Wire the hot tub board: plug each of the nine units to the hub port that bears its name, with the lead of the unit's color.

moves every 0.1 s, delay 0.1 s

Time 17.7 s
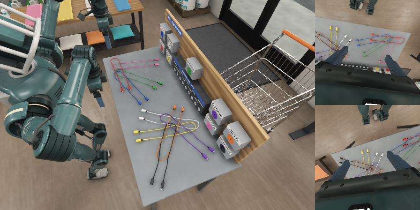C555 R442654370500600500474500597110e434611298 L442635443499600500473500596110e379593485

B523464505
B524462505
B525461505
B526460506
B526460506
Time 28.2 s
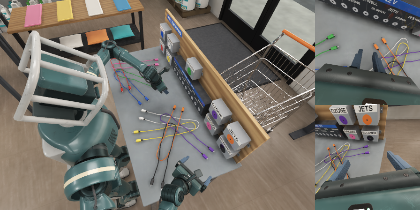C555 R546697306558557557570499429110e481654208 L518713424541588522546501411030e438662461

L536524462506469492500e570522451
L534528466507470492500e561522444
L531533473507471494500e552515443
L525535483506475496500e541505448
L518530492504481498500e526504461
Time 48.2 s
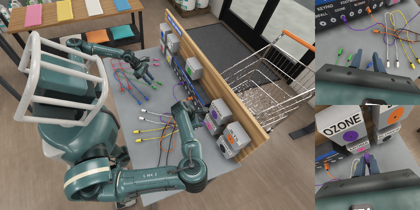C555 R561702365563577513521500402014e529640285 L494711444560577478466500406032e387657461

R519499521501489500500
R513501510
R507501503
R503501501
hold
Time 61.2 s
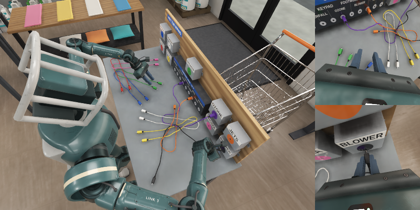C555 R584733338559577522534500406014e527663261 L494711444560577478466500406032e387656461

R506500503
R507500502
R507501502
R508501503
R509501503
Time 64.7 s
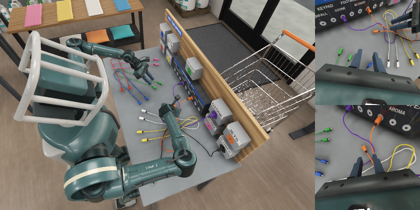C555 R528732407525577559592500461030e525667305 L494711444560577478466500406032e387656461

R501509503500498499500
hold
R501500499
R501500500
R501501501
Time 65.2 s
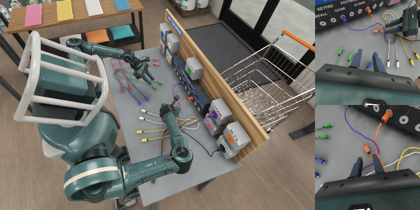C555 R528735409524576560593500464030e524668306 L494711444560577478466500406032e387656461

R502503504499496501500
R503507508497491502500
R505511514495485502500
R506514518495482501500
R507515519496483501500e487508524
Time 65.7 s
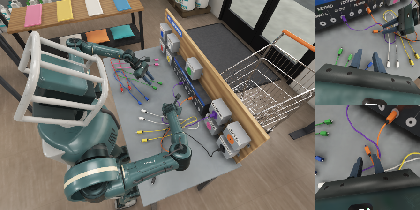C555 R530739413513580559598500478030e522668312 L494711444560577478466500406032e387656461

R505516516497488501500
R503513511498493500500
R500510505
R500505502
hold
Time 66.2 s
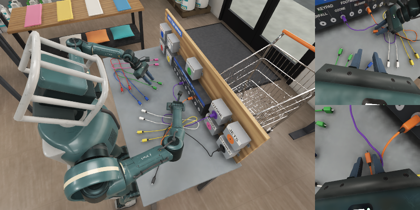C555 R532745419504582557600500493030e517673319 L494711444560577478466500406032e387656461

hold
R500500500500500500470
hold
hold
hold
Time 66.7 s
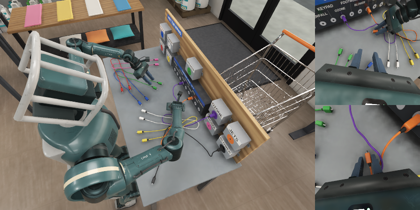C555 R532745419504582557600500493019e517673319 L494711444560577478466500406032e387656461

L500500500500500500497
R500496500 L500500496500502500497
R501489500500501500500 L501500490500504500500
R507476498501504500500 L502501476500509500500
R516463493501508500500 L504502459500514500500
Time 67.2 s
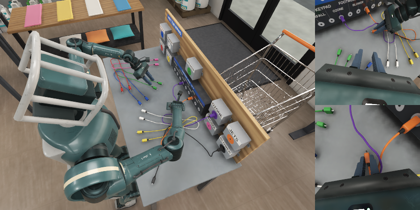C555 R532744419505582557600500492014e517672319 L494711443560577476463500407029e388656461

R525456482501513500500 L505502445500520500500
R531455470501518500500 L505502437500523500500
R534459458501521499500 L505502433500525500500e541488508
R531465449501522500500 L505502433500525500500e551485506
R529471443502523500500 L505502434500524500500
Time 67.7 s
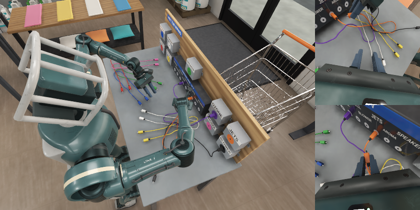C555 R546721405522581555593500464014e527651301 L497712411546577455430500428029e408651466

R528475440502523499500 L505502433500524500500
R527477439501523499500 L505502433500525500500
R527480438501523499500 L505502434500525500500e569493486
R528482436501523499500e498486454 L505502433500524500500e570495479
R528483435500523499500e495488456 L505502433500524500500e569499472
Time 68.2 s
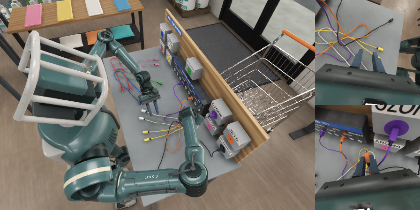C555 R560709373544578544571500429014e529641275 L499713377522577440406500466029e442647460

R530485436500523499500e493491459 L505502433499525500500e566505467
R533488437500523499500e492494462 L505502433499525500500
R536490446500520499500e493497471 L506501433500524500500
R535494458500516499500e495500481 L505502434500524500500
R530497473500510499500e498501492 L504502438500522500500
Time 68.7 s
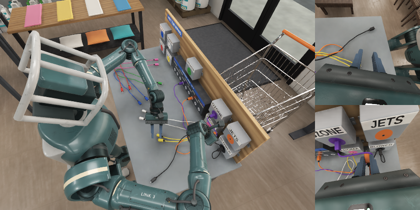C555 R574702345557577528543501410014e526639260 L501714345496577436400500505029e468649443

R522500485 L504501445500519499500
R513500493499502499500 L503500458500514499500
L502501472500509500500
R500500502500500500500 L501501488
L500500497499501500500
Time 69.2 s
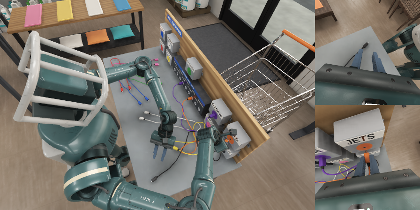C555 R584702337561577522534500406014e525639258 L503715320477577440406500535029e485656420

hold
hold
hold
L500500500
hold
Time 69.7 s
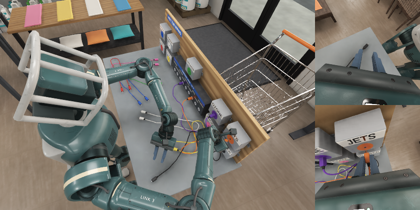C555 R583702338560577522534500406014e525639258 L503715319477576440407500536029e485656419

R499501501
hold
hold
hold
hold
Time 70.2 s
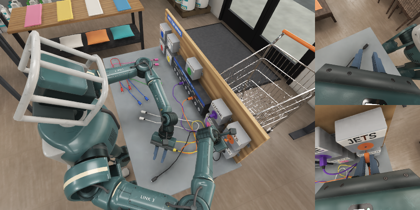C555 R583702338560577522534500406014e525639258 L503715319477576440407500536029e485656419

R503500501501500497500
R505500501502500494500
R505501501
R505501502
R506500502
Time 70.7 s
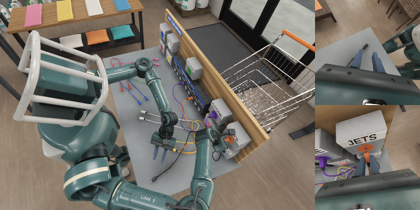C555 R585702338564573523534500406014e526640258 L503715319477576440407500536029e485656419

R506500503
R507500502
R508500503
R510502504
R510502504
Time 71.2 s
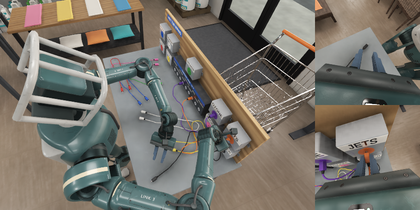C555 R587702339564573523534500406014e526641260 L503715319477576440407500536029e485656419

R508502503
hold
hold
hold
R503501501 L502506499500501500509
R501500500501500499512 L503512498500503500500
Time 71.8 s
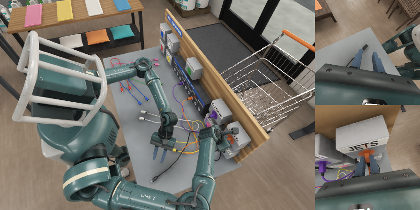C555 R588702339564573523534500406014e526641260 L503715319477576440407500536029e485657419

R500500500 L503524494500505500500
L502534491500507500500
L500540490501509500500
L500538491501508500500
L500527493500506499500
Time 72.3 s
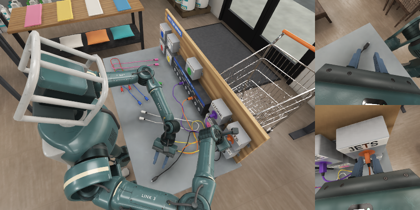C555 R588702340565573524534500406026e526641260 L504728316471577443411500545038e487666412

R499500500500499500506 L500517495
R495497498 L500507498
R489493495500499500500e496492492 L499502500500500500500
R478489486499496500500 L500500500
R467488477499491501500
